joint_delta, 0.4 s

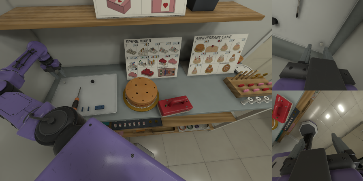R joints 162 74 58 118 9 -152 110, 341 -319 375, 0 0 -100, 0 -100 0, 94. L joints 88 105 85 65 -54 -103 -138, 256 770 95, 0 -1 -100, -77 64 -1, 43. Torso joints 779. Base. Head 31 55. Camera 112 37 624, 49 29 -82, 52 -86 0

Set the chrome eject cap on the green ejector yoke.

R501500499500501499501500 L489436389374531624421500 B500500500 E499500
